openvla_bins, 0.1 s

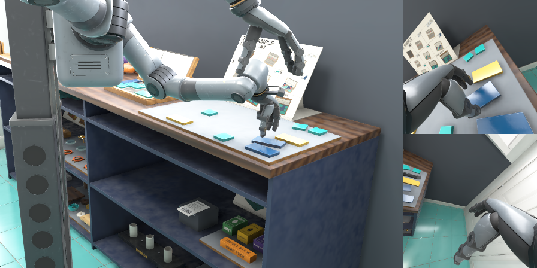R 142 -142 1022, -2 95 32, 98 -3 17, 96, tips 17 -13 122, 29 106 123, 6 107 125, -18 107 121. L 209 -15 1499, -4 94 33, -50 27 -82, 54, tips 17 -12 124, 27 -82 124, 6 -82 125, -13 -40 67. Base. Camera 528, 3 -94 -33

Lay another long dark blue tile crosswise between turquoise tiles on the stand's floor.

128 128 128 128 128 128 255 128 128 128 128 128 128 128 128 128 128 128 128 129 130 128 128 128 128 144 128 128 128 128 128 128 128 128 128 128 128 128 128 128 128
